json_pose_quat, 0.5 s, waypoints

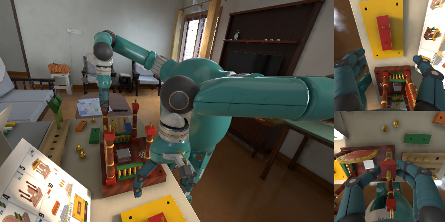R 401 -189 257, 1 0 -100, -34 -94 0, 29, tips 0 -25 145, 12 21 147, -12 21 146. L 460 279 225, 1 0 -100, 89 -45 1, 107, tips 0 63 146, 12 -61 147, -12 -62 147. Base. Camera 673 456 539, -67 -63 -38, -72 69 12
{"right": {"position": [0.401, -0.189, 0.257], "rotation": [0.002, 0.985, -0.174, 0.003], "gripper": 0.029, "thumb": [0.000, -0.025, 0.145], "index": [0.012, 0.021, 0.147], "middle": [-0.012, 0.021, 0.146]}, "left": {"position": [0.460, 0.279, 0.225], "rotation": [0.002, 0.851, 0.525, 0.003], "gripper": 0.107, "thumb": [0.000, 0.063, 0.146], "index": [0.012, -0.061, 0.147], "middle": [-0.012, -0.062, 0.147]}, "base": [0.000, 0.000, 0.000]}

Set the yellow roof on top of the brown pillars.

{"right": {"position": [0.409, -0.198, 0.309], "rotation": [0.002, 0.981, -0.193, 0.003], "gripper": 0.045, "thumb": [0.000, -0.031, 0.145], "index": [0.012, 0.030, 0.147], "middle": [-0.012, 0.030, 0.146]}, "left": {"position": [0.457, 0.310, 0.130], "rotation": [0.005, 0.805, 0.594, 0.003], "gripper": 0.087, "thumb": [0.000, 0.056, 0.146], "index": [0.012, -0.051, 0.147], "middle": [-0.012, -0.051, 0.147]}}
